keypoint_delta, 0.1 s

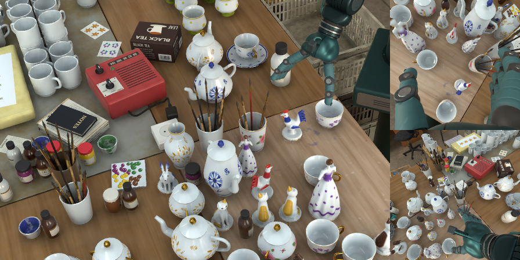R 192 1172 1247, -43 81 -41, -81 -14 57, 126, tips 0 -76 145, 35 74 147, 12 74 147, -12 74 147, -35 74 147. Camera 2201, -6 72 69, 100 8 0

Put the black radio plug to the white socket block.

hold
